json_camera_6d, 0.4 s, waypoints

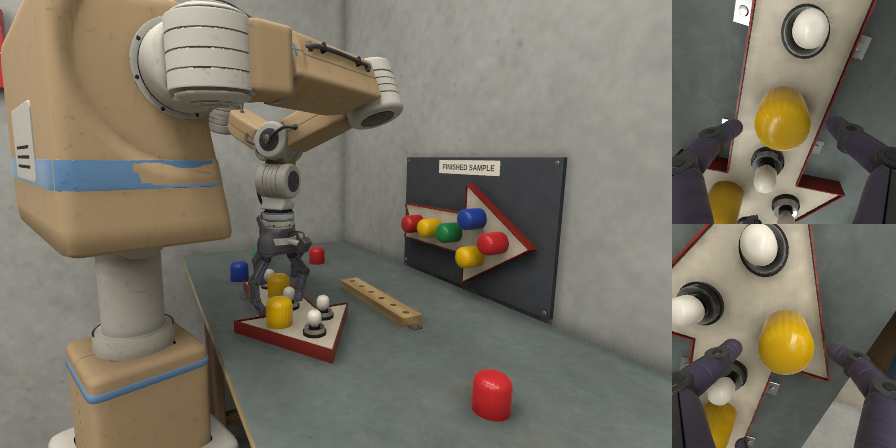R -111 150 814, -1 99 16, -73 10 -67, 74, tips 0 -45 146, 0 45 147. L -137 123 977, -1 99 16, 74 -10 66, 74, tips 0 45 145, 0 -45 146. Base. Camera 351, 0 -99 -16
{"right": {"position": [-0.111, 0.150, 0.814], "rotation": [0.679, 0.123, -0.724, -0.734, 0.105, -0.671], "gripper": 0.074, "thumb": [0.000, -0.045, 0.146], "index": [0.000, 0.045, 0.147]}, "left": {"position": [-0.137, 0.123, 0.977], "rotation": [-0.672, -0.123, 0.730, 0.741, -0.104, 0.664], "gripper": 0.074, "thumb": [0.000, 0.045, 0.145], "index": [0.000, -0.045, 0.146]}, "base": [0.000, 0.000, 0.000]}

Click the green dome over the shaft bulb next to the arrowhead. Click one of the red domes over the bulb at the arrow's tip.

{"right": {"position": [-0.061, 0.101, 0.798], "rotation": [0.679, 0.123, -0.724, -0.734, 0.104, -0.671], "gripper": 0.076, "thumb": [0.000, -0.046, 0.146], "index": [0.000, 0.046, 0.146]}, "left": {"position": [-0.179, 0.083, 1.027], "rotation": [-0.672, -0.123, 0.730, 0.740, -0.103, 0.664], "gripper": 0.075, "thumb": [0.000, 0.046, 0.146], "index": [0.000, -0.046, 0.146]}, "base": [0.000, 0.000, 0.000]}
